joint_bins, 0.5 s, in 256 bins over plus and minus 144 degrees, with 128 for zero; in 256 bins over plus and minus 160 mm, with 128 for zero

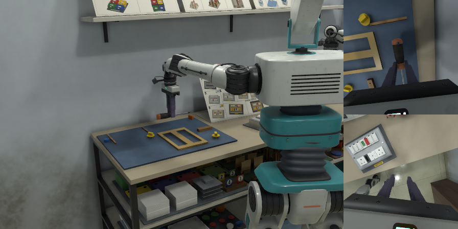R joints 100 57 -80 100 -81 107 45, 450 -300 236, 1 0 -100, 0 -100 0, 46. L joints 98 43 -121 43 -66 78 110, 580 478 73, 0 0 -100, 91 41 -1, 26. Torso joints 393. Base. Camera -1156 515 634, 95 -2 -31, -3 -100 -4

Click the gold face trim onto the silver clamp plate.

128 128 128 128 128 128 128 91 123 127 129 125 129 125 127 33 128 128 128 128
